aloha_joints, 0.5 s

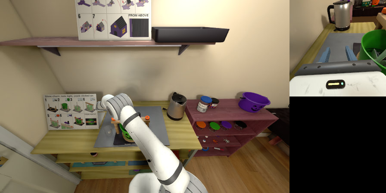R joints -42 58 72 -55 96 -40, 602 250 140, 22 -90 -37, -97 -22 -4, 50. Torso joints 544. Base. Camera 11 146 728, 79 -3 -61, -4 -100 0
[-0.741, 1.016, 1.251, -0.957, 1.674, -0.704, 0.46, 0.544, 0.000, 0.000, 0.000]

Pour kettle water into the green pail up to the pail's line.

[-0.513, 0.960, 1.299, -1.003, 1.580, -0.739, 0.46, 0.544, 0.000, 0.000, 0.000]
